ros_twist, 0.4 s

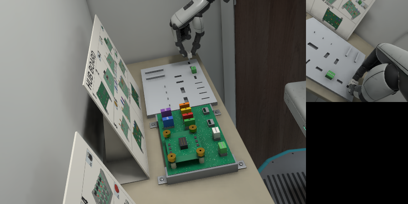R 500 -222 51, 3 1 -100, 99 12 3, 2, tips 21 50 177, 22 81 179, 10 64 89, -15 61 79, -31 60 72. Camera 529 809 561, 11 -82 -57, -99 -2 -17

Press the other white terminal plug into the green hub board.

twist: {linear: {x: -0.013, y: 0.178, z: 0.027}, angular: {x: 0.00, y: 0.00, z: 0.00}}
gripper: {position: 0.001}
thumb: {thumb_x: 0.000, thumb_y: 0.000, thumb_z: 0.000}
index: {index_x: 0.000, index_y: 0.000, index_z: 0.000}
middle: {middle_x: 0.000, middle_y: 0.000, middle_z: 0.000}
ring: {ring_x: 0.000, ring_y: 0.000, ring_z: 0.000}
little: {little_x: 0.000, little_y: 0.000, little_z: 0.000}
